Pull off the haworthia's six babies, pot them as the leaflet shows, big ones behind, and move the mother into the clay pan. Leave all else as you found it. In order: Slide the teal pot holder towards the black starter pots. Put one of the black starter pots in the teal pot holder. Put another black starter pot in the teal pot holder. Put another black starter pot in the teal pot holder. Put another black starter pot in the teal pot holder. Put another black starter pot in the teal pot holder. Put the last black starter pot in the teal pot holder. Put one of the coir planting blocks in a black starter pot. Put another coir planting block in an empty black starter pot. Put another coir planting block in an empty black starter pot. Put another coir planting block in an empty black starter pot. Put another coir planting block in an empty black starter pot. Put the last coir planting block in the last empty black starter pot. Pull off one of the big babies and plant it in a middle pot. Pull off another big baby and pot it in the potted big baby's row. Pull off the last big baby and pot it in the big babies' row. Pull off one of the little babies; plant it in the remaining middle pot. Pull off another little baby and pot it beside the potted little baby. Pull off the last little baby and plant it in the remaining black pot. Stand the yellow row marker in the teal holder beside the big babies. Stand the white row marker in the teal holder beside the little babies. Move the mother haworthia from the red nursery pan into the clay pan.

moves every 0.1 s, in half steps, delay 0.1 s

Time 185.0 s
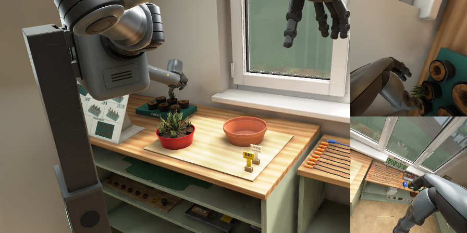C524 R570546436500600500590500544096t517487622i529606623m506607625r482607621e468512388 L488651695453577544431500427057t517492623i527418625m506419625r487460564e422581613

L498460442479522486500
L500470439476526485500
L501482443477526486500e446452507
L501490445477524488500e458452507
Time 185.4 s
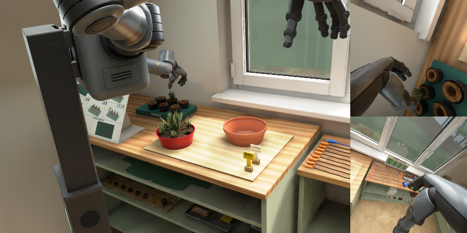C524 R569546436500600500590500544096t517487622i529606623m506607625r482607621e468512388 L489642682469587539420499440054t517489623i527418625m506418625r487460566e406572614

L501494445475524489500
L504496446474526490500
L502500447474524490500
L502502447474524490500
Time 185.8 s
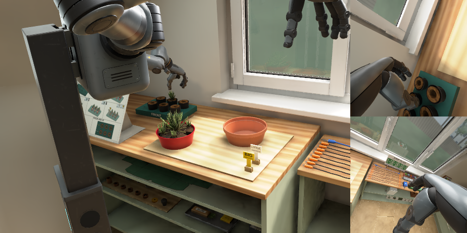C524 R570546436500600500590500544096t517487622i529606623m506607625r482607621e468512388 L490641669483595528410496457054t517489623i527418625m506418625r487460566e398562616

L503502444472524492500
L504504440472522492500
L505506437470518491500
L502506432470518491500
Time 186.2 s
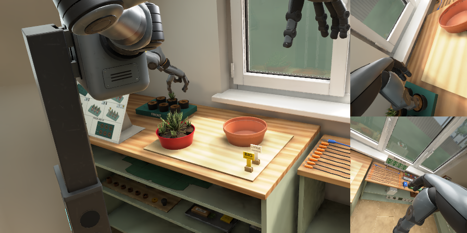C524 R569546436500600500590500544096t517487622i529606623m506607625r482607621e468512388 L491642656493599511403496475054t517489623i527418625m506418625r487460566e396552618

L500504427470516491500
L496504422468516491500
L492504416468516491500
L482502418469516495500
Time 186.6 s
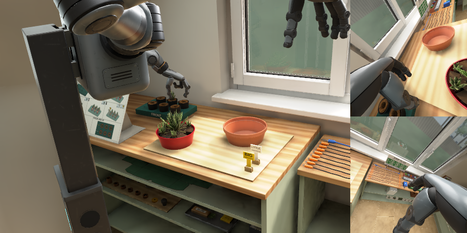C524 R570546436500600500590500544096t517487622i529606623m506607625r482607621e468512388 L491643639499599488401498488054t517489623i527418625m506418625r487460566e398545620

L474502424472516496500
L479510442479514498500
L488520462485510500500
L495516483
